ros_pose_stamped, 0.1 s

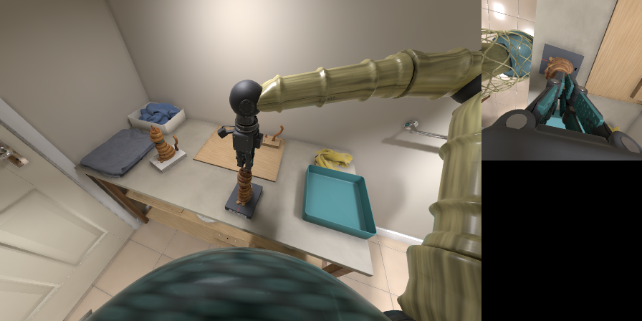R 512 17 244, 1 0 -100, 95 -33 1, 5. Base. Head 4 46. Camera 130 6 657, 69 5 -72, 7 -100 0
pose: {position: {x: 0.5123, y: 0.0165, z: 0.2438}, orientation: {x: 0.814, y: 0.581, z: 0.002, w: 0.003}}
gripper: {position: 0.0048}
base: {forward: 0.0000, left: 0.0000, turn_left: 0.000}
head: {pan: 0.071, tilt: 0.811}

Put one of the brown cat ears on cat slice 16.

pose: {position: {x: 0.5088, y: 0.0175, z: 0.2417}, orientation: {x: 0.814, y: 0.581, z: 0.001, w: 0.000}}
gripper: {position: 0.0000}
